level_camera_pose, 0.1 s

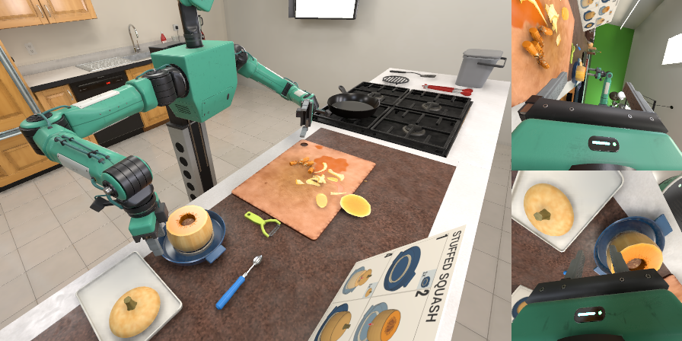R -277 500 396, 1 100 1, -22 -1 97, 48. L 172 458 947, -30 1 -95, 0 -100 -1, 110. Base. Camera 618, -4 59 81, 100 6 0
R431625349501600501478499597048 L543614487470501405500400499110 B500500500

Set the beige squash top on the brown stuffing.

R426626338501600500478500597051
